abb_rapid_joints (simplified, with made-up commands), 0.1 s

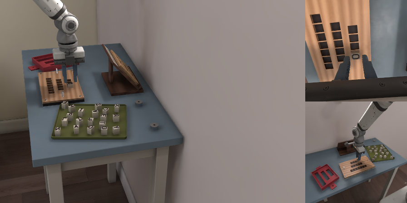R joints -18 26 117 0 37 -72, 501 145 915, 0 0 -100, 100 0 0, 26. Torso joints 496. Base. Camera 368 -1226 1596, 28 82 -49, 95 -30 5
MoveAbsJ [-18.1,25.9,116.8,0.2,37.2,-72.0], v10, fine, tool0;
g_MoveTo 25.7;
Set_torso [495.9];
Set_base [0.0,0.0,0.0];

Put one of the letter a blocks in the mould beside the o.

MoveAbsJ [-15.2,24.4,116.4,0.2,39.1,-74.9], v150, fine, tool0;
